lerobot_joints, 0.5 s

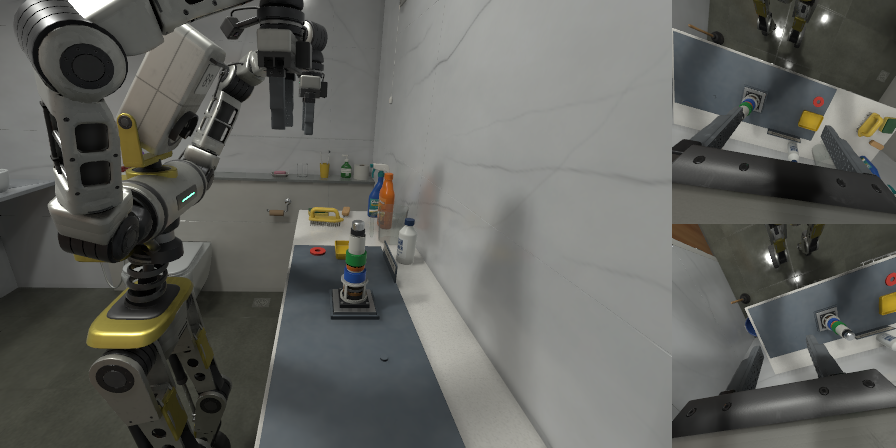R joints 164 23 -131 70 -30 114 -141, 356 -193 508, 0 0 -100, 9 100 0, 60. L joints 157 16 -129 68 -27 109 -136, 385 127 474, -4 0 -100, -9 100 0, 110. Torso joints 475. Base. Camera 414 -752 539, 6 93 -35, 100 -5 4
{"right_j1.pos": 164.3, "right_j2.pos": 23.5, "right_j3.pos": -131.3, "right_j4.pos": 69.8, "right_j5.pos": -30.0, "right_j6.pos": 114.1, "right_j7.pos": -140.8, "right_grip.pos": 55, "left_j1.pos": 157.0, "left_j2.pos": 15.5, "left_j3.pos": -128.8, "left_j4.pos": 67.5, "left_j5.pos": -27.2, "left_j6.pos": 108.6, "left_j7.pos": -136.0, "left_grip.pos": 100, "t1.pos": 474.9, "forward.pos": 0.0, "left.pos": 0.0, "turn_left.pos": 0.0}

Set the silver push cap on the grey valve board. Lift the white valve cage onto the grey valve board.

{"right_j1.pos": 157.5, "right_j2.pos": 21.7, "right_j3.pos": -126.1, "right_j4.pos": 70.7, "right_j5.pos": -32.7, "right_j6.pos": 109.5, "right_j7.pos": -114.9, "right_grip.pos": 55, "left_j1.pos": 148.9, "left_j2.pos": 23.0, "left_j3.pos": -124.9, "left_j4.pos": 75.9, "left_j5.pos": -28.2, "left_j6.pos": 104.4, "left_j7.pos": -112.6, "left_grip.pos": 100, "t1.pos": 475.0, "forward.pos": 0.0, "left.pos": 0.0, "turn_left.pos": 0.0}
